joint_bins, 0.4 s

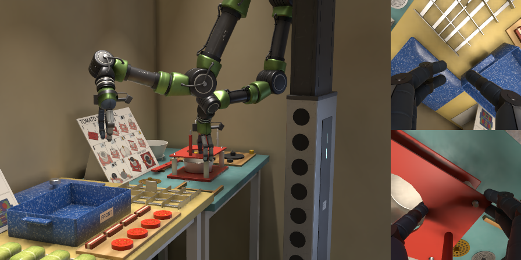R joints -67 6 80 -36 -100 -72, 289 115 99, -3 0 -100, -73 68 3, 77, tips 0 -47 145, 12 48 146, -12 48 146. L joints 48 18 90 -42 -106 -98, 353 631 253, 0 0 -100, -79 61 0, 27, tips 0 23 145, 12 -21 147, -12 -21 147. Torso joints 814. Base. Camera -733 1902 536, 50 -85 -16, -86 -51 0

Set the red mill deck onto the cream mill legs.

128 129 124 128 130 130 126 128 128 128 128 128 128 128 128 128 128 128 128 128 128 128 55 128 128 128 128 128 128 128 128 128 128 128 128 128
